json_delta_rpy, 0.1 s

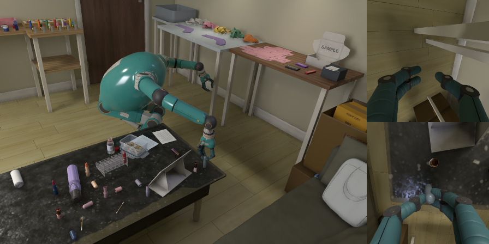R 581 -603 480, 1 2 -100, -80 60 0, 6, tips 0 -11 144, 12 14 146, -12 12 146. L 560 414 461, 46 19 -87, 67 56 48, 27, tips 0 23 145, 12 -21 146, -12 -21 146. Base. Camera 548 -1840 1438, -8 85 -51, 99 13 6

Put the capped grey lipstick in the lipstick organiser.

{"right": {"position": {"x": 0.1, "y": 0.0, "z": 4.6}, "grip": 0.00}}
